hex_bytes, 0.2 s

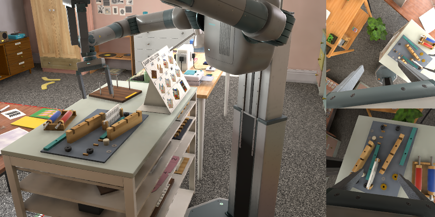R -328 534 1498, 16 95 -26, -97 21 15, 128. L -268 203 1037, 0 100 0, -45 0 89, 128. Base. Camera 698, -1 38 92, 100 2 0

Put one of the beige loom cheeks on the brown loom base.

93682A8527BB77E8DF000800800800800800800000800800800
